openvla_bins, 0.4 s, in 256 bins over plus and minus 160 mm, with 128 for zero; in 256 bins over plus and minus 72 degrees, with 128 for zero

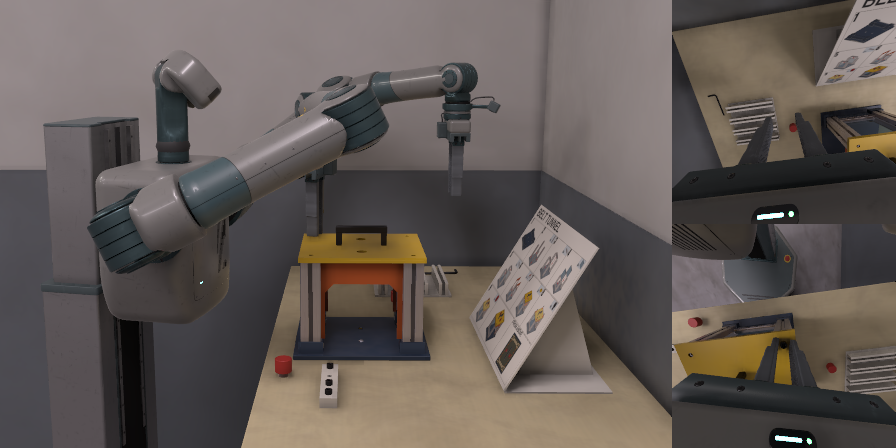R -45 12 1785, 0 98 20, 29 -19 94, 20. L 281 -81 1945, 0 98 20, -1 20 -98, 42. Base. Camera 580, 0 -98 -20

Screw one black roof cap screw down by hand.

128 128 128 128 42 111 40 128 128 128 128 128 128 83 128 128 128
